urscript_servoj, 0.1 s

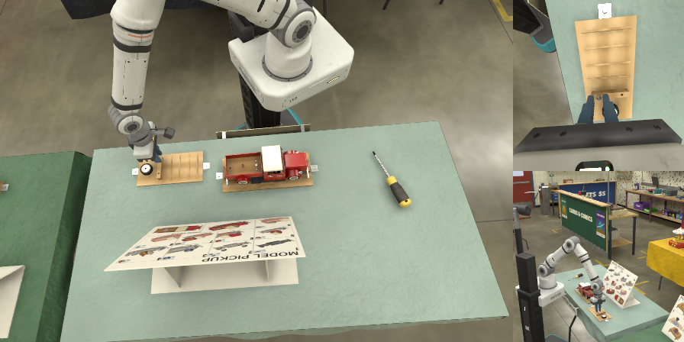R joints 85 42 108 0 30 30, 109 -514 53, 0 -1 -100, 91 -42 0, 16. Torso joints 531. Base. Camera 658 -393 892, -37 14 -92, 48 88 -6
servoj([1.4768, 0.7244, 1.8825, 0.0024, 0.5271, 0.5297])
rq_move(219)
set_torso([0.531])
set_base([0.000, 0.000, 0.0000])

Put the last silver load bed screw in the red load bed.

servoj([1.4765, 0.7488, 1.8790, 0.0021, 0.5050, 0.5295])
rq_move(220)
set_base([0.000, 0.000, -0.0003])
